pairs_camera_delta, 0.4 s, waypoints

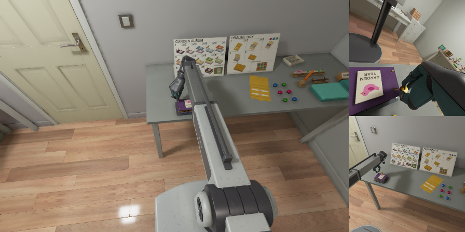R 21 -126 1044, -2 58 82, -64 62 -45, 12, tips 16 33 121, 23 60 122, 5 59 123, -8 29 64, -17 31 57. Base. Camera 864, 0 -57 -82

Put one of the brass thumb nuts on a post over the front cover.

position x=+8 y=+11 z=+3 rotation rx=+0.7 ry=+1.3 rz=-0.9 grip=-11 thumb thumb_x=+1 thumb_y=+14 thumb_z=-5 index index_x=-1 index_y=-5 index_z=-1 middle middle_x=+0 middle_y=-8 middle_z=-4 ring ring_x=+0 ring_y=+0 ring_z=-1 little little_x=+1 little_y=-1 little_z=+1 | base forward=+0 left=+0 turn_left=+0.0
